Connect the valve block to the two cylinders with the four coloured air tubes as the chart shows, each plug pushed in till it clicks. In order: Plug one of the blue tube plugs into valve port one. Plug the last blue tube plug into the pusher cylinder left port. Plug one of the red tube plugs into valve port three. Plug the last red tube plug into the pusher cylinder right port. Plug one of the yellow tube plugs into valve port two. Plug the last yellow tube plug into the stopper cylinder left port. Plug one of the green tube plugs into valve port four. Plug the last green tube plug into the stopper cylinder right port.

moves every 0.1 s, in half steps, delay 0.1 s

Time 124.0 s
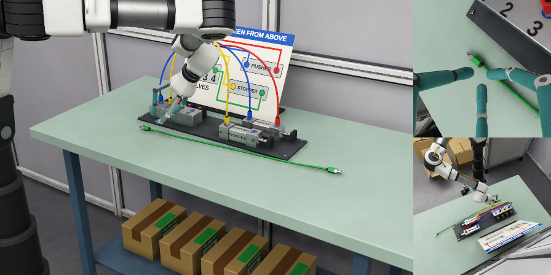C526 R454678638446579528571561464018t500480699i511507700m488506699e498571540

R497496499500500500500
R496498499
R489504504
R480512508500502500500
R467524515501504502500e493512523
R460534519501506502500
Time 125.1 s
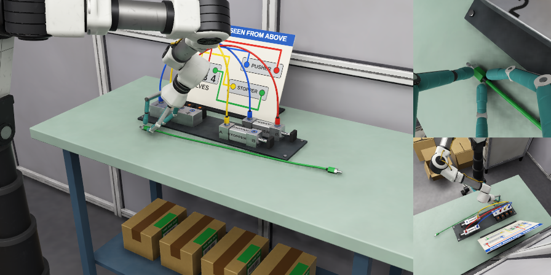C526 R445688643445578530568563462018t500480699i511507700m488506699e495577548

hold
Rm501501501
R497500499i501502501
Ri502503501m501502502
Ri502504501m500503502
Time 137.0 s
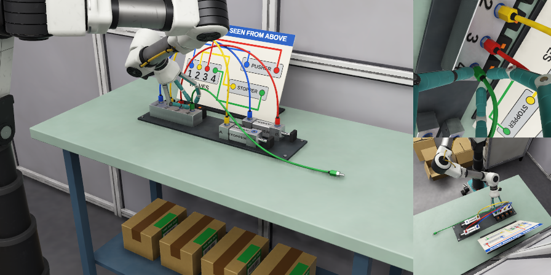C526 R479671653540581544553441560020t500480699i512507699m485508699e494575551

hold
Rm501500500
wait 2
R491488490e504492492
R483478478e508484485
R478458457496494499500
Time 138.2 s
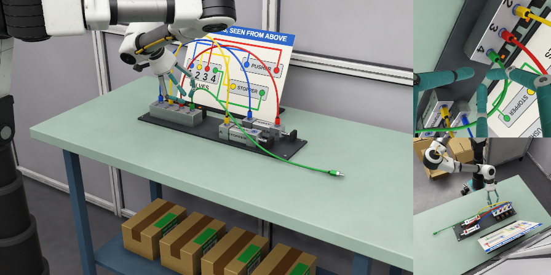C526 R477659638536585539546447571018t500480699i511507699m488507700e499566540

R558444417466468498500
R567452420466468500500
R577458424466470500500e503486409
R580464429468468497500
R585468431468468497500
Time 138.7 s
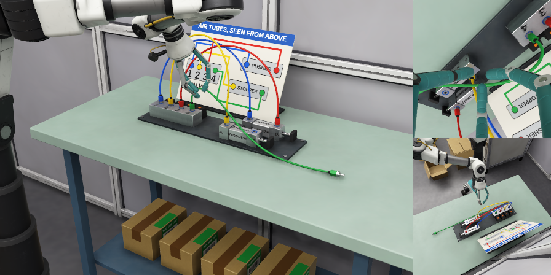C526 R490648619529592526525467591018t500480699i511506699m488507700e501556519

R591472436468468497500
R594478437466468498500
R595484441466468498500
R598490444466468498500
R598496446467468496500e499492496
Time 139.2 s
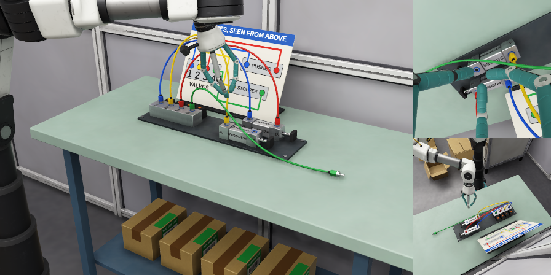C526 R513643602525597507498493600018t500480699i511506699m488507700e500555507

R601502447467468496500
R600506450468468497500
R600514450468468498500
R599520454468468498500
R597530455467468496500
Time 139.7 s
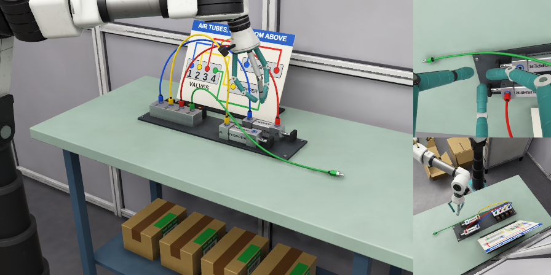C526 R536645590527596490473517595018t500480699i511506699m488507700e501554509

R596536457467468496500
R592548459467468496500
R588556460470468497500e504534545
R578568463470468497500
R569576466470468497500
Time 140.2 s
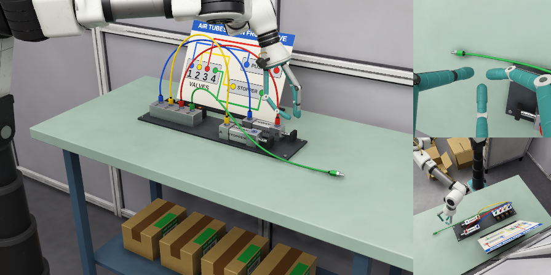C526 R558655579532591474452540578018t500480699i511506699m488507700e501559519

R554578473470468497500
R539576477472470496500e495550550
R524558482480478496500e495548531
R510540486e497538516
R504520492e499524509
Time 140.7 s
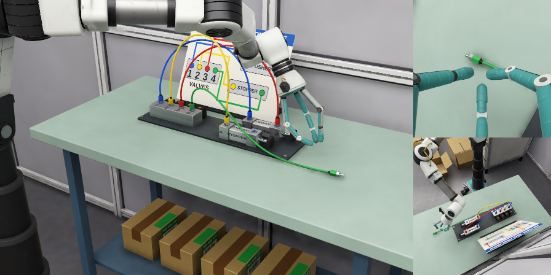C526 R569671574540584463438554557018t500480699i511506699m488507700e501568527

R499506496499498498500e499514504
Re499508503
R496496499
hold
hold
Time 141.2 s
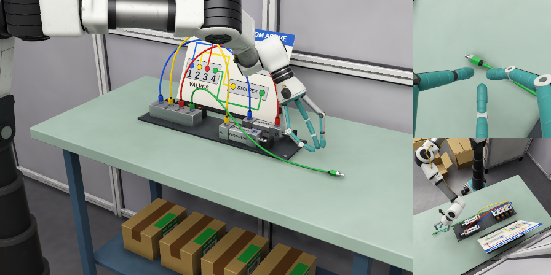C526 R570673573541583463438555555018t500480699i511506699m488507700e500569527

R503504495499498498500
R509514489497494497500
R517528480494488494500
R519538475493484492500
R521546473493480490500
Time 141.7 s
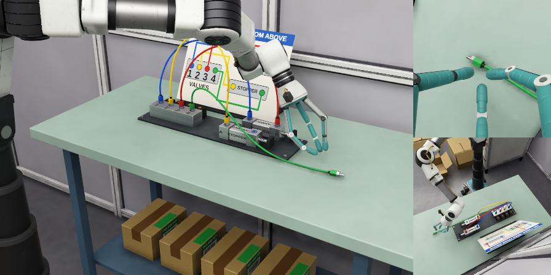C526 R573677571545581463437558551018t500480699i511506699m488507700e500572527

R521548474492480488500e495544491
R519544479495484489500
R514540485495488491500
R507528489
R501518496499496498500
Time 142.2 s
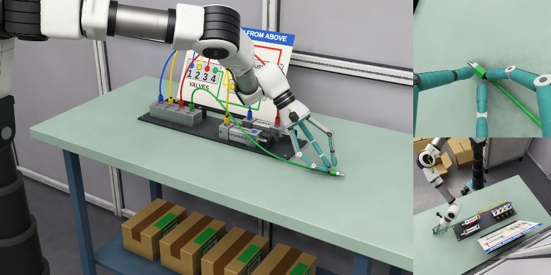C526 R578687567555576465436565540018t500480699i511506699m488507700e499579526

R497508499
hold
hold
R497498499i488494496m513494496
Ri483491494m517492495
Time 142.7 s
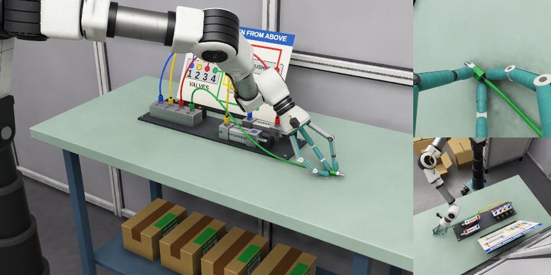C526 R579689566556576466436565540017t500480699i511506699m489506699e499579526

Ri485492495
Ri486496496m513497496
Ri486499496m513499496
hold
hold
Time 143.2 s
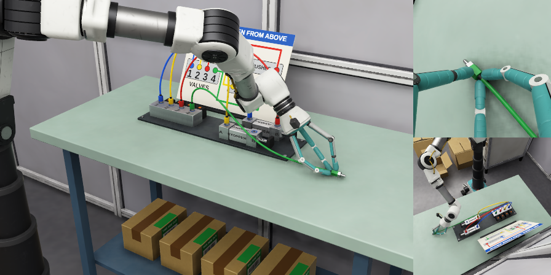C526 R579689566556576466435565540011t500480700i508501699m492501699e499579526

Ri486498495
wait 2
R494478500
R492460500
R485442505
R482438508
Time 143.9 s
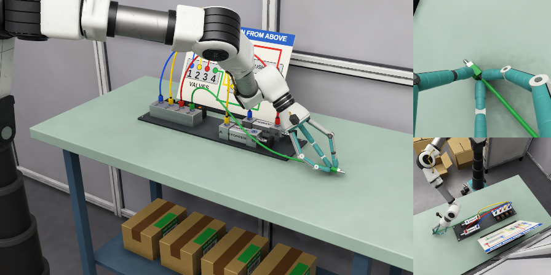C526 R578684567556576466435565540011t500480700i508501699m492501699e500577524

R483456507
R490476503
hold
hold
hold
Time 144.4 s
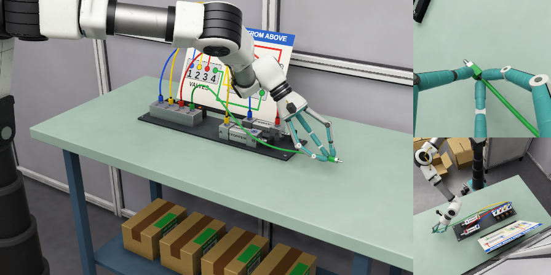C526 R576679568556576466435565540011t500480700i508501699m492501699e500575522

hold
hold
hold
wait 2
R496494499
R494486502506502505500
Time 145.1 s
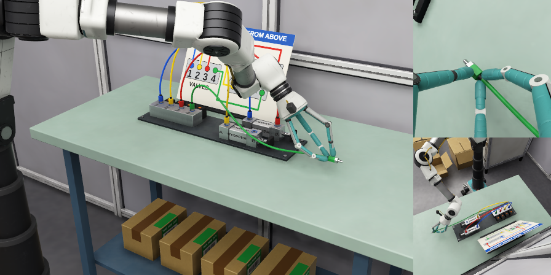C526 R576679568556576466435565540011t500480700i508501699m492501699e500575522

R491476505513506508500
R486460509524510516500
R476448512529512520500
R470442518532514523500
R465444521533514525500
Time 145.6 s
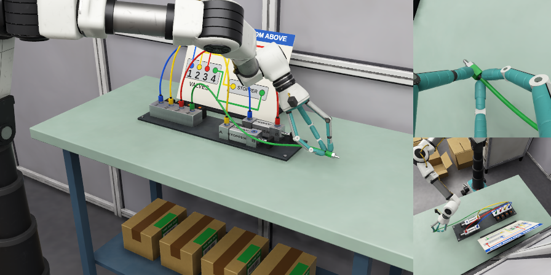C526 R573672570546585474432552552011t500480700i508501699m492501699e501570513

R460450525536516527500e498470459
R457454524536516527500e498476461
R453458525535516525500
R452466528533514525500
R453470529533514525500
